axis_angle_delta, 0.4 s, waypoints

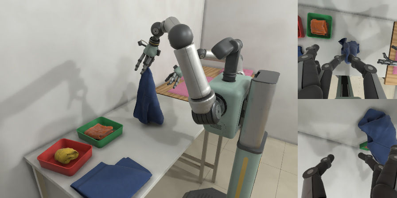R 542 -240 245, 54 49 -68, -67 74 1, 63, tips 0 -44 145, 23 102 130, 0 36 147, -23 102 129. L 518 66 436, 35 -5 -93, 1 -100 6, 0, tips 0 10 146, 23 -78 145, 0 -8 148, -23 -85 143. Base. Camera -181 1050 764, 52 -75 -41, -82 -57 0

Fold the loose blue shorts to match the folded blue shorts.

right position: -0.6 -2.0 1.1; rotation: 0.24 -0.35 0.91 8.8; gripper: 4.8; thumb: 0.0 0.6 0.0; index: 0.0 0.1 -0.1; middle: 0.0 0.0 0.0; ring: 0.0 0.1 0.0
left position: 0.3 0.2 2.9; rotation: 0.03 -0.58 -0.81 10.4; thumb: 0.0 -2.8 -1.6; index: 0.0 -0.1 0.0; middle: 0.0 4.1 -2.9; ring: 0.0 -0.4 -0.2
base: 0.0 0.0 0.0
